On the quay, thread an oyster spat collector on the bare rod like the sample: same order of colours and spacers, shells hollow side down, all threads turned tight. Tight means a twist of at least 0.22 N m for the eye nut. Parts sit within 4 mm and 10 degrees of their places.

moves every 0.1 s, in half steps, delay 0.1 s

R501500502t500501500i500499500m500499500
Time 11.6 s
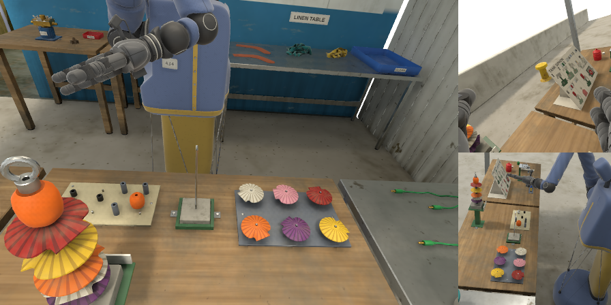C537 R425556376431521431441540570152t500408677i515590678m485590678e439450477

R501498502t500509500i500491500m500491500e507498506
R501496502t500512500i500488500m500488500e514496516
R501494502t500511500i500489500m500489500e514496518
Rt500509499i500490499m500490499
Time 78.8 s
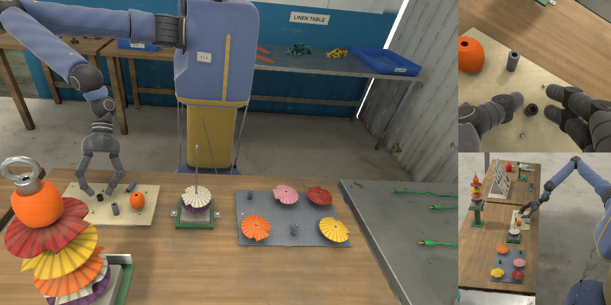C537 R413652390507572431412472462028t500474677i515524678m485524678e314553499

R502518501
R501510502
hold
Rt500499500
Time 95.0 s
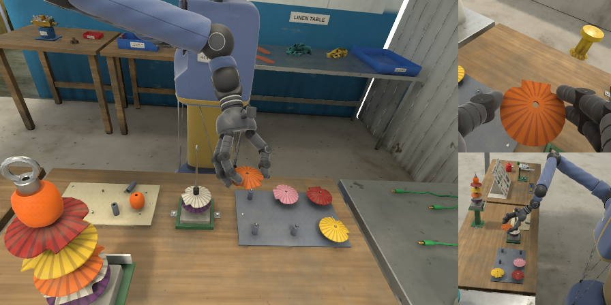C537 R521606371526567430411489456075t500447677i515538677m485551678e394518445

R431430528502506501500
R422440529502506501500
R419460533
R417482532499504502500t500507499i500501499m500490499
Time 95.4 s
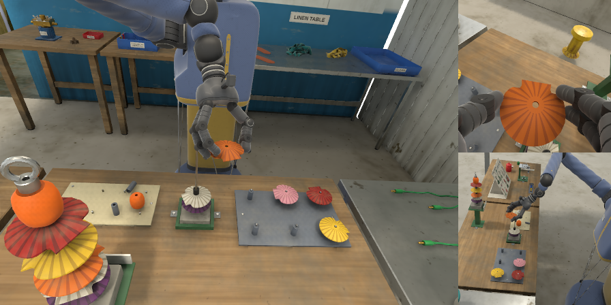C537 R505590376523567429409489459075t500447677i515537678m485551678e381509455

R429502527e438504533
R454516519t500506500i500502500e457508522
R479524511
R495526505t500506500m500489499
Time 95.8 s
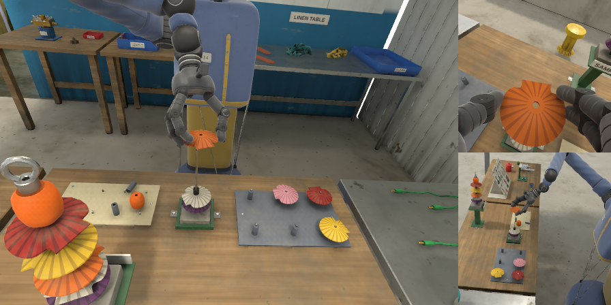C537 R491589382522567429409488461075t500447676i515538677m485552678e367509462

R501522502t500508499i500499500m500488499
R501512502t500509499i500498499
Rm500487499
Ri500499500m500488499
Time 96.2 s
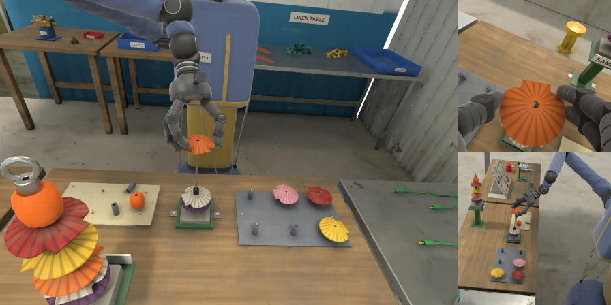C537 R489593382522567429409488461075t500447676i515539677m485551678e367512462

Rt500507499m500489499
R502502501t500506500i500501501
R501502498m500490499
R501504496t500506500i500501500
R501504496501500498500
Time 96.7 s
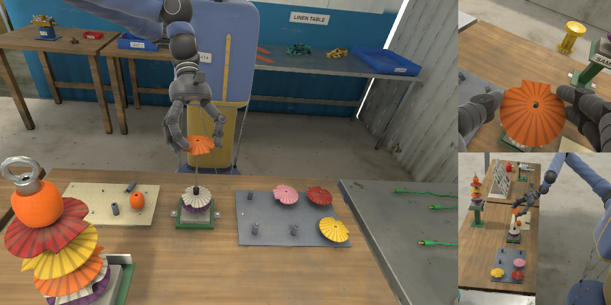C537 R489593382522567429409488461075t500447676i515538678m485551678e367512462

R502506499t500507500m500489500
R502506501
R501506502t500508500i500499500m500489499
R501508502m500488499
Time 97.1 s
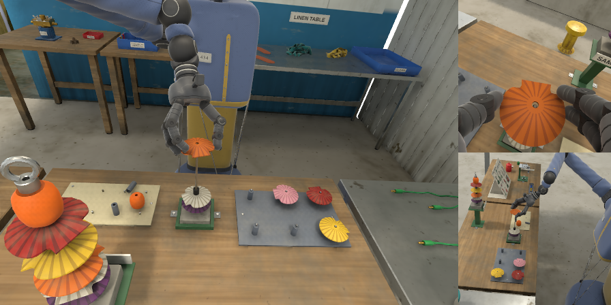C537 R489595381522567429409489461076t500447677i515539678m485551678e366513461

R501508502
R503510503
R503510503
R501510502m500489499
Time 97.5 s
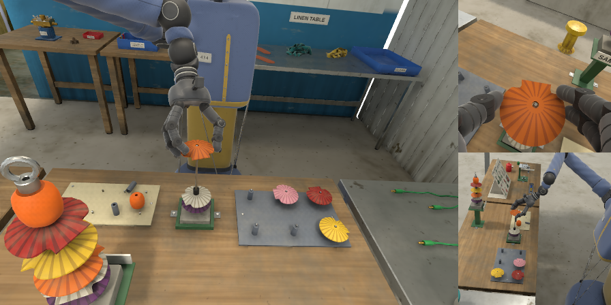C537 R489596381522567429409489461075t500447677i515538678m485551678e366514461

R501506502
hold
hold
R501502502
R501506502t500507500
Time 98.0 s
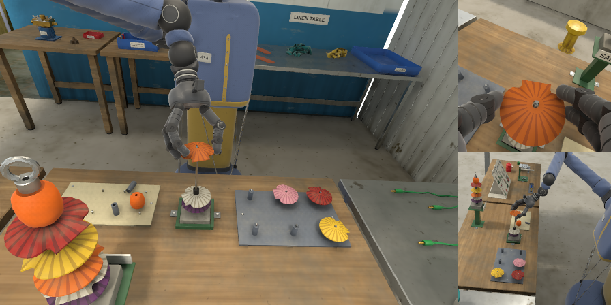C537 R489598381522567429409489461075t500447677i515538678m485551678e366515460

R501508502
R503512503
R503524503
R501540502e503516490
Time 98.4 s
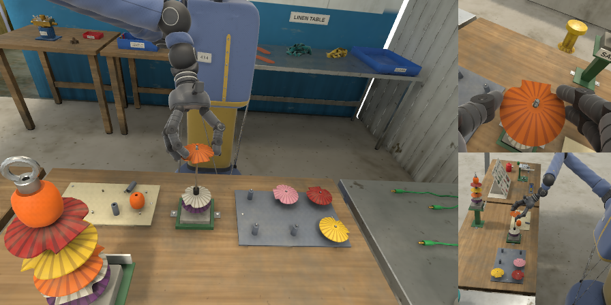C537 R489600381522567429409489461075t500447677i515538678m485551678e366516460

R502560501
R502578501
R501590502
R501588502e504552478
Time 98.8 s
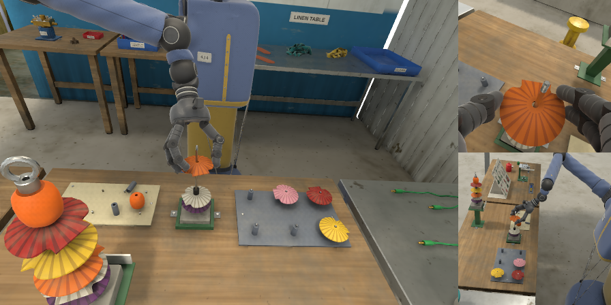C537 R489612381522567429409489461075t500447677i515538678m485551678e367522456

R503580503
R503566503500500500500
R501548504
R501530502
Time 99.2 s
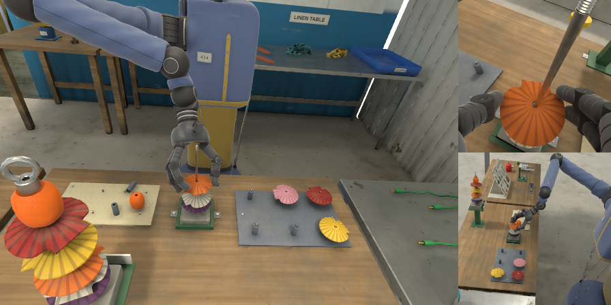C537 R489629381522567429409489461075t500447677i515538678m485551678e368533452

R501514502
hold
hold
R501500502t500506499m500491499
Rt500502500m500497500
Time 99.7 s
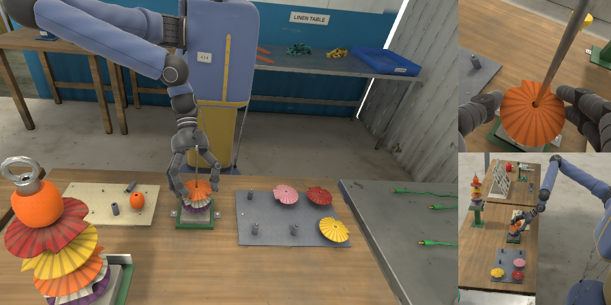C537 R489633381522567429409489461075t500447677i515538678m485551678e367536451

Rt500499500i500501500m500501500
Rt500498500i500503500m500502500
Rt500496500i500504500m500503500
Rt500496500i500505500m500504500
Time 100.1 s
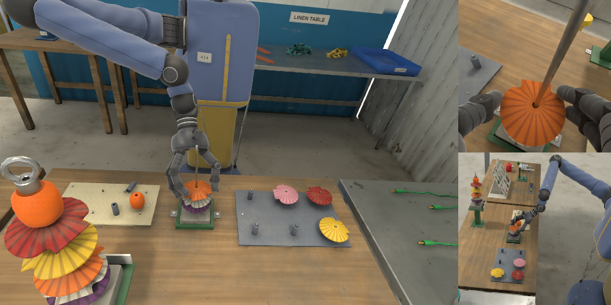C537 R489633381522567429409489461079t500445677i515539678m485553678e367536451

Rt500491500i500518500m500509500
Rt500495500i500518501m500506500
Rt500498500m500503500
hold
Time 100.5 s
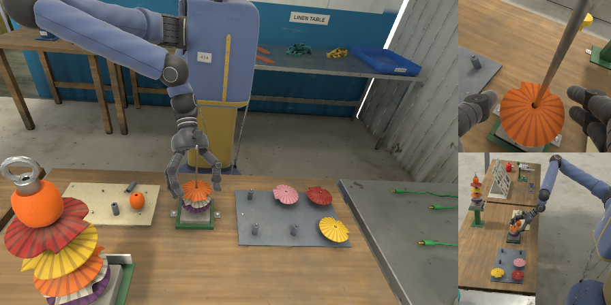C537 R489633381522567429409489461097t500438677i515556678m485560679e367536451

hold
R501498502
R501496502
R500484508
R498472516
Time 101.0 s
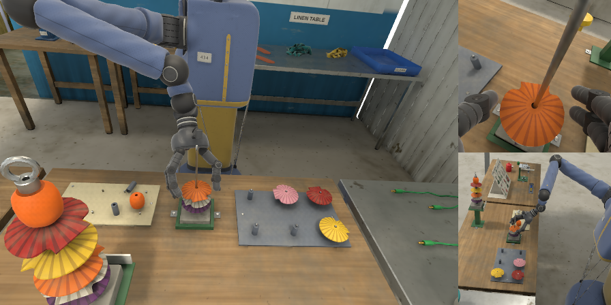C537 R489633381522567429409489461098t500439677i515559679m485560679e367535451

R497466520
R497470518
R499482510
hold
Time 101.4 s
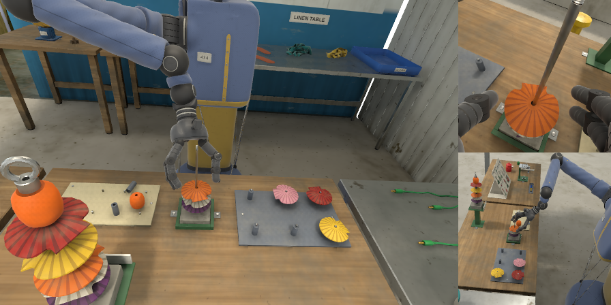C537 R488627384522567429409489461098t500439677i515559679m485560679e366531453

hold
R501500502
hold
hold
R498494514t500509500i500493500m500493500e501488504
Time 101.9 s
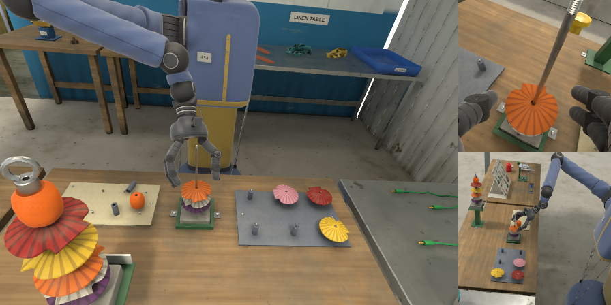C537 R488626385522567429409489461098t500439677i515559679m485560679e366531453

R493488527t500513500i500489500m500489500
R488482538i500489500m500489500
R479484542504502501500t500508500i500488500m500489500
R458492541515508498500t500511500i500488500m500488500
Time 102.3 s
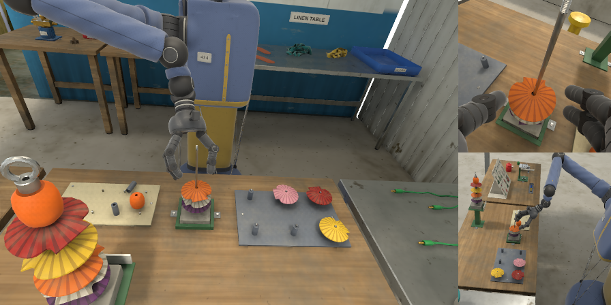C537 R486623390522567429409489461076t500451677i515549679m485550678e364528455

R434504539528514495500t500511500i500488500m500488500
R418516528541522494500t500512500i500488500m500488500e446492542
R411524518553530495500t500512500i500487500m500487500e458492535
R409530509559536497500t500512500i500488500m500487500e474498522
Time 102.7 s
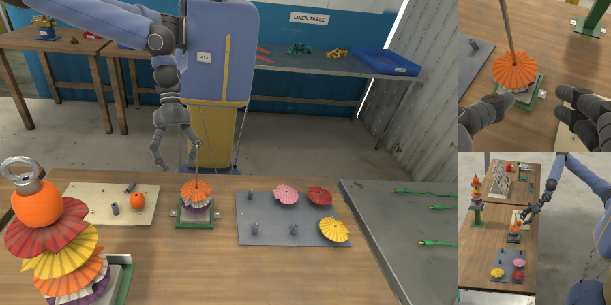C537 R471625398517581444404501471050t500463677i515535679m485536679e355526463

R408534505558540499500t500503499i500497499m500497499e485504511
R410534504557542502500t500506498i500495498m500495498e501504498
R408534505556542506500t500502499i500498499m500498499e517488492
R408536505547536508500t500505499i500495499m500495499e520476495
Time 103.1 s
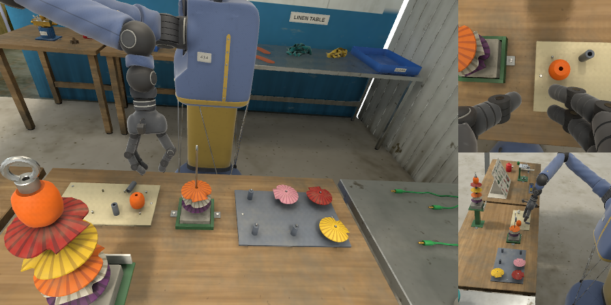C537 R451633400507597478400508502033t500472676i515527677m485528677e350526466

R414534505537528510500t500507499i500494499m500494499e512488495
R430528507521518507500t500508498i500494499m500494499
R453520506t500499501i500501501m500500501
R476510506501502502500
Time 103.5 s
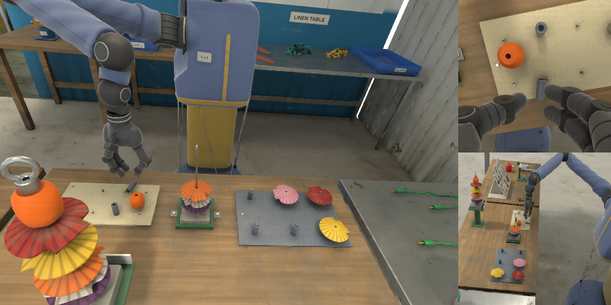C537 R433639401501600499402501521020t500479674i515521677m485522676e351524466

R493504502501500502500
hold
hold
hold
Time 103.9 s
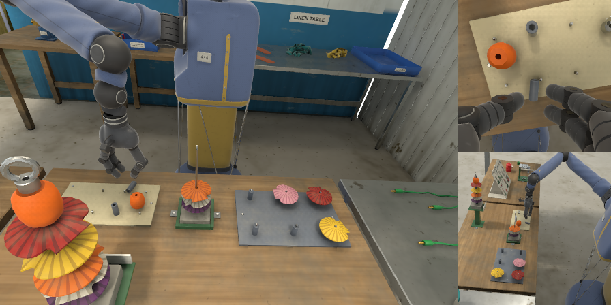C537 R431640402500600500402500521027t500475676i515524678m485524678e350525467

hold
R502512507
R503528513
R500542515500502500500
R501546513
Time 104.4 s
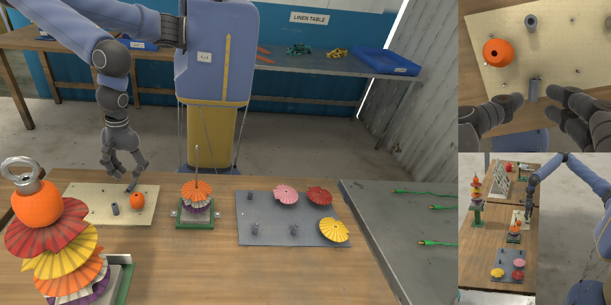C537 R431644403499600500402499521027t500475676i515524678m485524678e350527466

R501544511
R502538507e497518495
R501528502e497514497
R501520502e499510498
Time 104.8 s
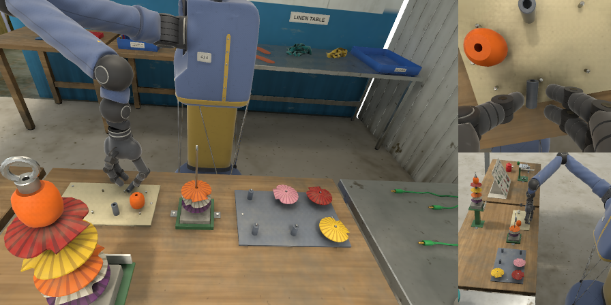C537 R431653405500600500402500522027t500475676i515524678m485524678e349532465

R501510502e498504499
hold
hold
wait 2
R501504502
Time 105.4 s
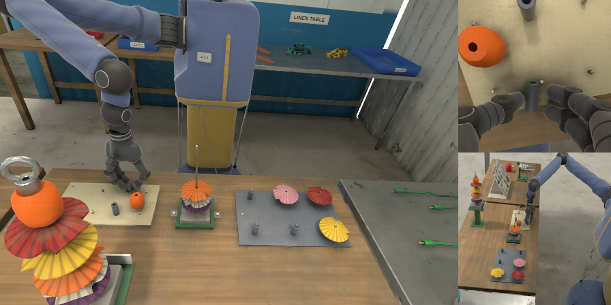C537 R431655405500600500402500522027t500475676i515524678m485524678e349533465

R501506502498502499500
R502508501
R502506501500500500500
R502506501
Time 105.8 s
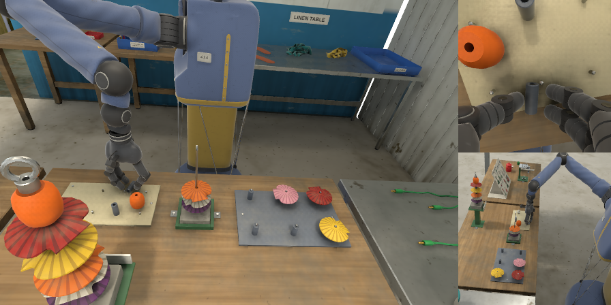C537 R431656405500600500403500523027t500475676i515524678m485524678e348534465

R501500502
hold
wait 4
Rt500504500i500496500m500496500
hold
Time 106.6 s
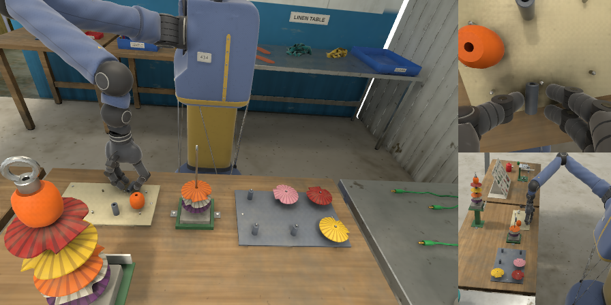C537 R431656405500600500403500522027t500475676i515524678m485524678e349534465

Rt500504500i500496500m500496500
Rt500504500i500496500m500496500
Rt500504500i500496500m500496500
Rt500504500i500496500m500496500
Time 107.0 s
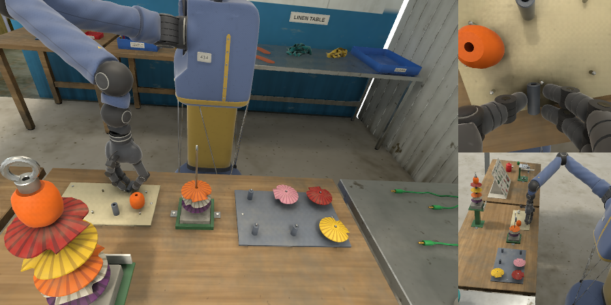C537 R431656405500600500403500522019t500479676i515520678m485520678e349534465

Rt500499500i500495500m500499500
Rm500501500
Rt500502500i500499500m500498500
Rt500507498i500499499m500496499
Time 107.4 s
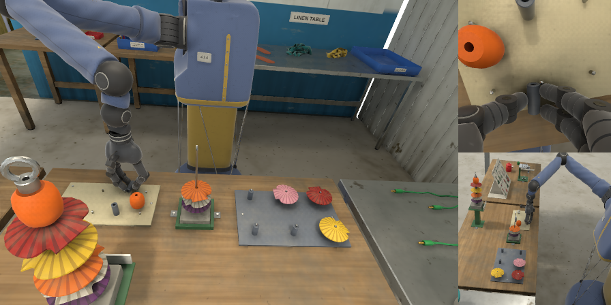C537 R431656405500600500403500522015t500479676i515515678m485519678e349534465

Rt500510497i500496498m500493498
Rt500510496i500494497m500492497
R501496502
R501486502
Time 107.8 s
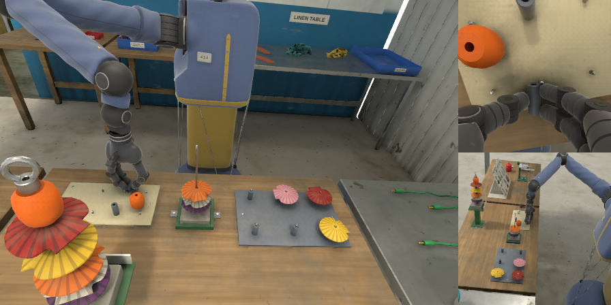C537 R431656405500600500403500522012t500482676i515515677m485518678e349534465

R502468501t500509497
R504448501i500494498
R511430499496498499500
R522410493486496496500e492458525
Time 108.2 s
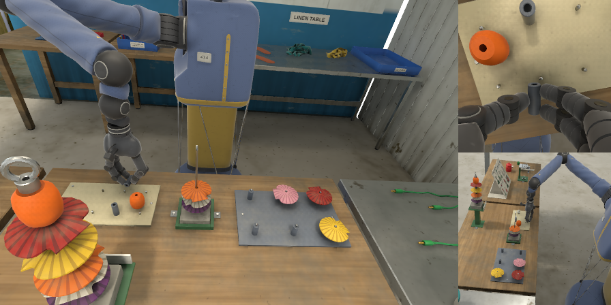C537 R432648405500600499403500522012t500482676i515516677m485517678e348531466

R534400490475492493500e480456538
R544398489457486491500e462466552
R552406489443482489500e450484557
R557412488437480488500e451494553
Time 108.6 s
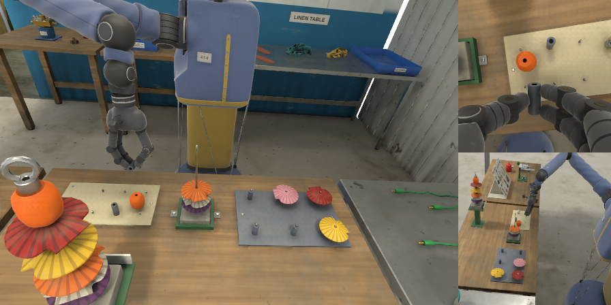C537 R439627401506597476401510513012t500482676i515516677m485517678e344522474

R561418487435480489500
R564420485434482491500
R566424486432484493500
R566428484431486495500e487526501
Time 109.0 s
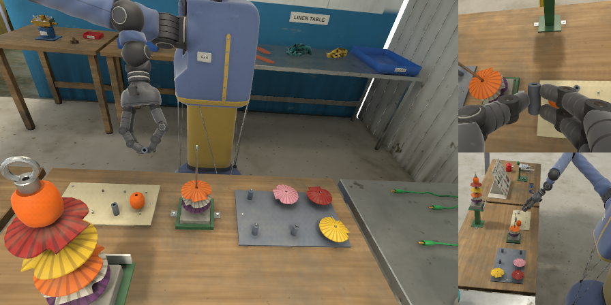C537 R453608397518574436402517492012t500482676i515516677m485517678e336521482

R564432486433488497500e492534490
R559438486436490498500e494546482
R553446487440492499500e486570482
R539462492457496499500
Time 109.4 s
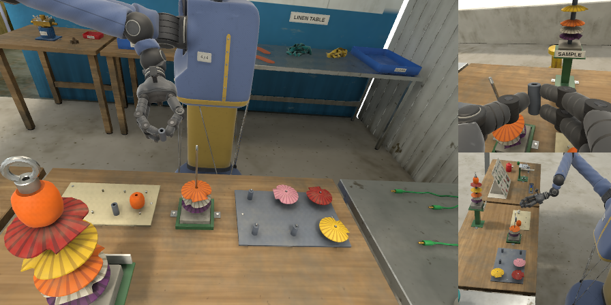C537 R466592392525537411403511477012t500482676i515516677m485517678e336526480

R524478496473498499500
R521484497484498500500
R519490497486498498500
R519490497486498498500
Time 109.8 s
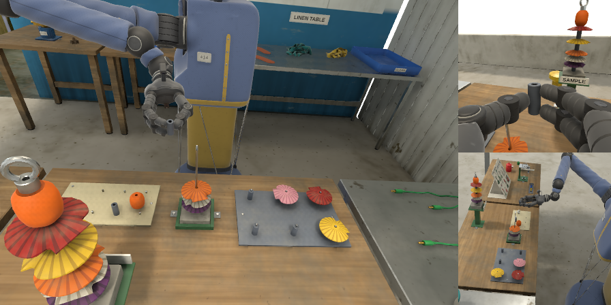C537 R471587390526520406404506474012t500482676i515516677m485517678e335535477

R517490498487498501500
R517488498487498501500
R519486497488498499500
R521488497488498499500e506508491
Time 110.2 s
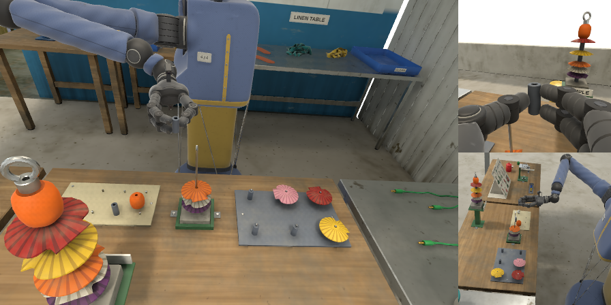C537 R474585389527512404404504473012t500482676i515516677m485517678e334543476

R519488497488498499500e526462488
R520486495488500499500e545422479
R521488491490500499500e565394473
R526488488494500500500e580386477
